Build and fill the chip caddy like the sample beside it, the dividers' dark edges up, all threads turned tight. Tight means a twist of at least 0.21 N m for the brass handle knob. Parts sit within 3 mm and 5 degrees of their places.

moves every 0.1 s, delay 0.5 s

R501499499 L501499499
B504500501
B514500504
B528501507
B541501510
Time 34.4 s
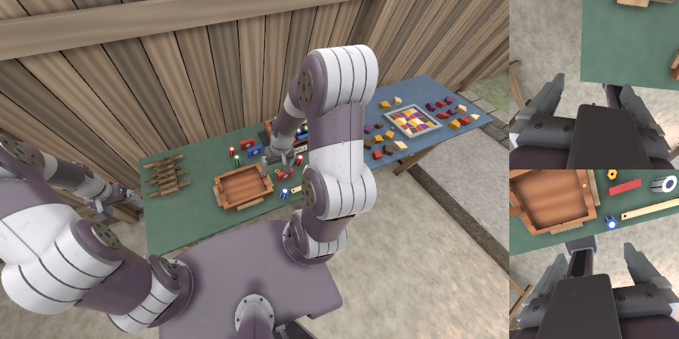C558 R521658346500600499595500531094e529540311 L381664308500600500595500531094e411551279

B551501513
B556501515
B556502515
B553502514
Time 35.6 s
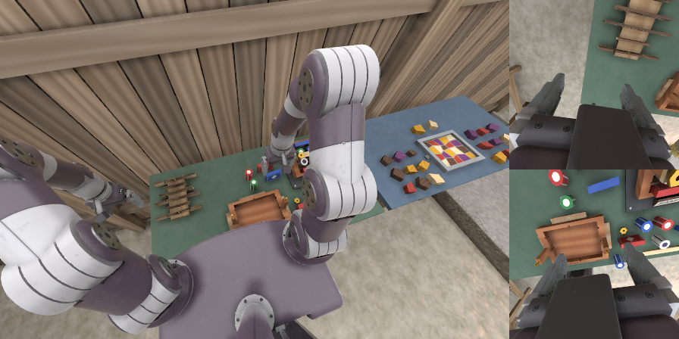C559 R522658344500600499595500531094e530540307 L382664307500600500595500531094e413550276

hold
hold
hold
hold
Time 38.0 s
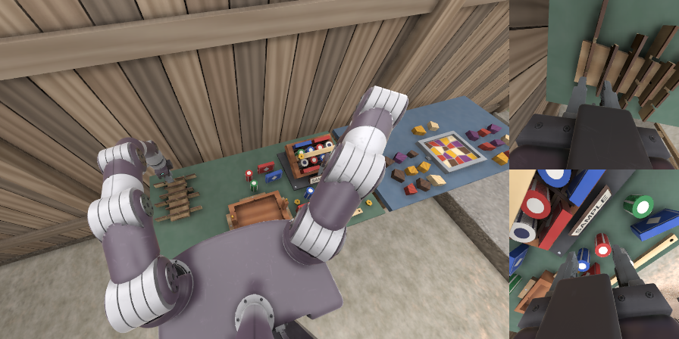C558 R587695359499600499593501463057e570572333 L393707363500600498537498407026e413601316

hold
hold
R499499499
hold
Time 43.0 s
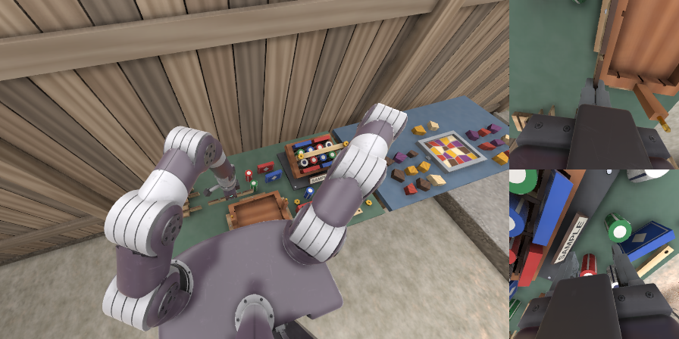C558 R598704361500600500588500452057e578585334 L475702335499600500531500405006e466580310

L507509499
hold
hold
hold
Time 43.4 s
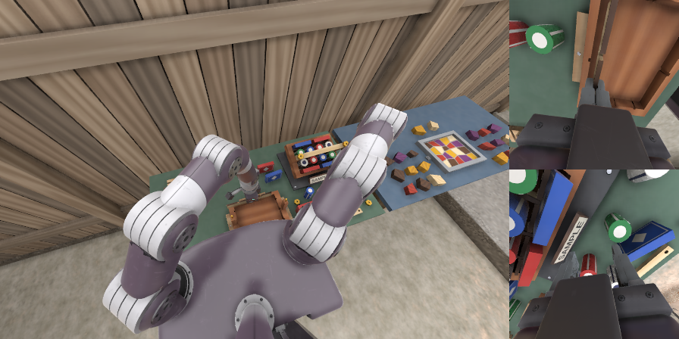C558 R598704361500600500588500452057e578585334 L496703332499600500531500405006e480583306

hold
L500501498
L500503497
L500504497501500500500
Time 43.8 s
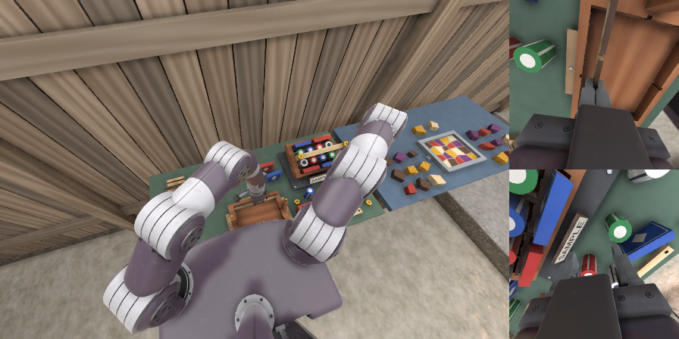C558 R598704361500600500588500452057e578585334 L501707331500600500531500405006e484588305

L499504497
L499504498
L499503499
L500502499
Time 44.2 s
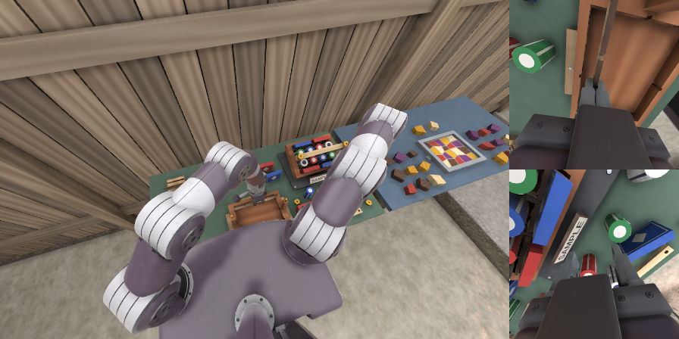C558 R598704361500600500588500452057e578585334 L501708331500600500531500405006e484588305

L500502499
L499503499
L499504499
L499505499
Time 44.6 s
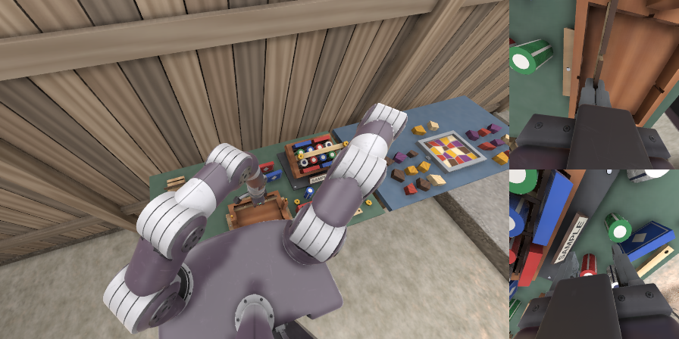C558 R598704361500600500588500452057e578585334 L501710331500600500531500405006e484589305

L500505499
L500504499
L499505499
L499505499
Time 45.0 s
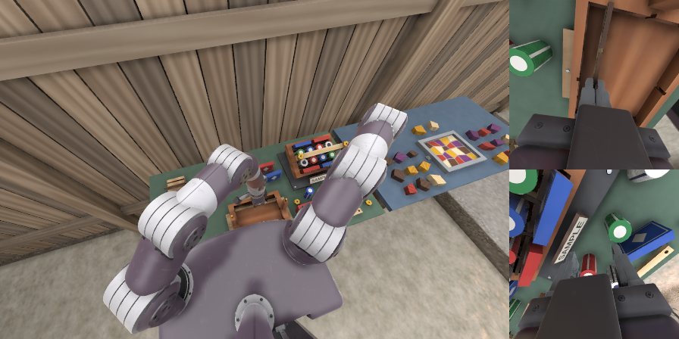C558 R598704361500600500588500452057e578585334 L501711331500600500531500405005e485591306

L499499499
hold
hold
hold
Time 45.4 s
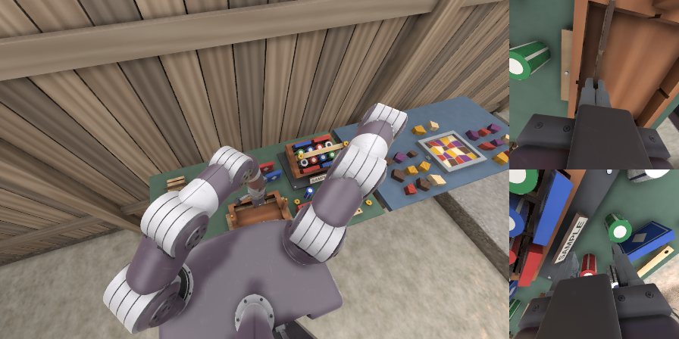C558 R598704361500600500588500452057e578585334 L501714331500600500531500405005e485593306

hold
L499499498
L499498498
L499494498
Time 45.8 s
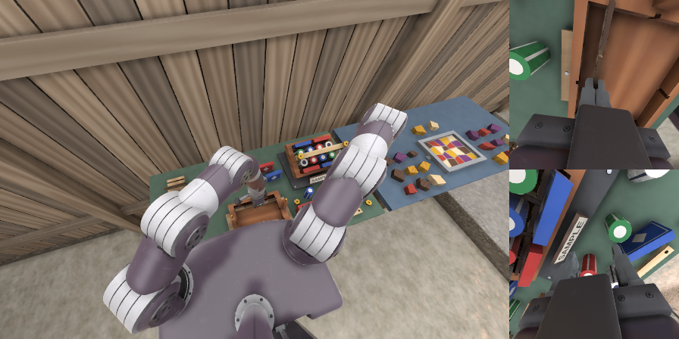C558 R598704361500600500588500452057e578585334 L501713331500600500531500405005e485593306

L499491499
L499489499
L500489499
L500490499
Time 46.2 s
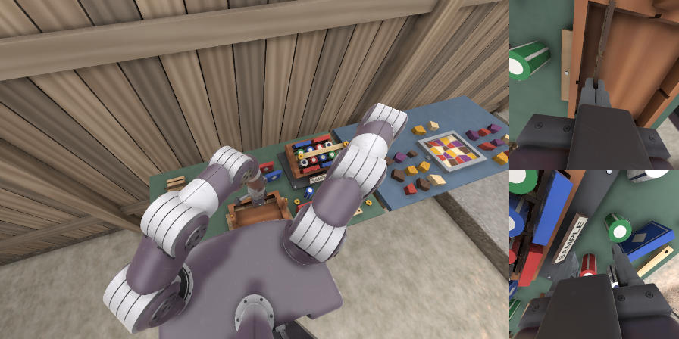C558 R598704361500600500588500452057e578585334 L501713331500600500531500405005e485593306

L499490499
L499489499
L499491499
L500495499
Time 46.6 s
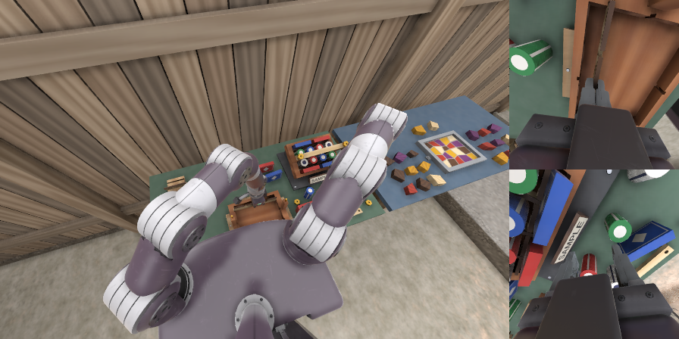C558 R598704361500600500588500452057e578585334 L501710331500600501531501405005e484590306

L499498501
L496499508
L494499515
L493500518
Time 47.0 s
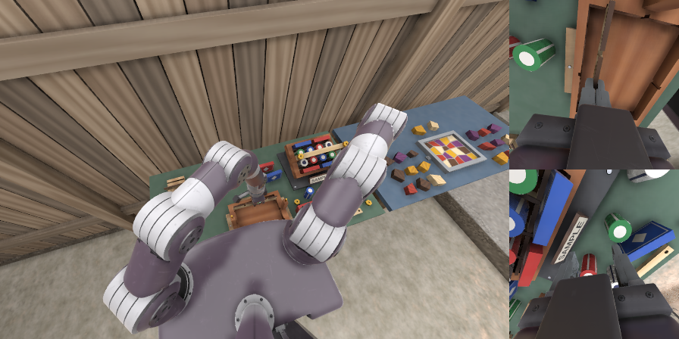C558 R598704361500600500588500452057e578585334 L501706331500600501531501405005e484587305

L494499515
L496499508
L499499501
hold
